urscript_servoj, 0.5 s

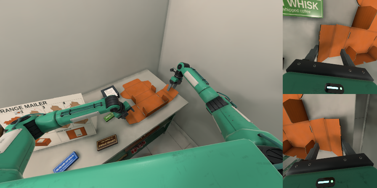R joints 51 35 -38 59 70 -101 -16, 680 -365 62, -17 32 -93, 42 -83 -36, 72. L joints 57 34 -82 115 54 -71 107, 484 28 62, 16 -33 -93, 42 -83 37, 72. Torso joints 744. Base. Head -9 49. Camera 133 -12 672, 65 -10 -75, -15 -99 0
servoj([0.8968, 0.6047, -0.6675, 1.0232, 1.2222, -1.7582, -0.2821]) # right
rq_move(87) # right
servoj([0.9936, 0.5921, -1.4366, 2.0129, 0.9491, -1.2307, 1.8638]) # left
rq_move(88) # left
set_torso([0.744])
set_base([0.000, 0.000, 0.0000])
set_head([-0.1516, 0.8484])

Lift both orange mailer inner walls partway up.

servoj([0.8928, 0.6056, -0.6643, 1.0284, 1.2261, -1.7564, -0.2799]) # right
rq_move(254) # right
servoj([0.9929, 0.5893, -1.4352, 2.0101, 0.9463, -1.2276, 1.8639]) # left
rq_move(255) # left
set_base([0.000, 0.000, -0.0002])
